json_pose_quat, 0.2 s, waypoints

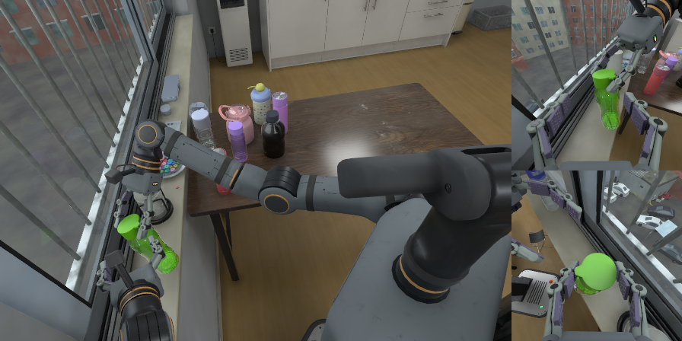R 610 150 299, -12 69 -71, 99 17 0, 61. L 536 197 319, 88 -32 -34, -34 -94 0, 90. Camera 104 240 865, 47 -51 -72, -79 -60 -8
{"right": {"position": [0.610, 0.150, 0.299], "rotation": [0.290, -0.595, -0.708, -0.246], "gripper": 0.061}, "left": {"position": [0.536, 0.197, 0.319], "rotation": [0.100, 0.807, -0.143, 0.564], "gripper": 0.090}}

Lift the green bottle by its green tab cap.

{"right": {"position": [0.610, 0.149, 0.292], "rotation": [0.292, -0.595, -0.708, -0.244], "gripper": 0.052}, "left": {"position": [0.537, 0.196, 0.319], "rotation": [0.100, 0.807, -0.144, 0.564]}}
